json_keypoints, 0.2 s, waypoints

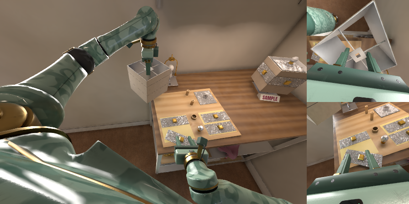R 356 14 76, 71 40 -57, 50 -87 0, 45. L 546 308 231, -1 1 -100, 90 44 0, 50. Base. Camera 125 38 571, 55 32 -77, 50 -87 0
{"right": {"points": [270.1, -34.3, 144.7, 339.6, 42.3, 75.7, 371.7, -13.9, 76.0]}, "left": {"points": [547.2, 306.0, 351.0, 577.8, 323.1, 230.9, 514.6, 292.3, 231.0]}, "base": [0.0, 0.0, 0.000]}

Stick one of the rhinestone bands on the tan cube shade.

{"right": {"points": [270.3, -34.3, 144.9, 339.7, 42.3, 75.9, 371.8, -13.9, 76.2]}, "left": {"points": [548.2, 304.8, 351.6, 573.7, 320.3, 231.6, 520.0, 293.8, 231.7]}, "base": [-0.1, -0.1, 0.000]}
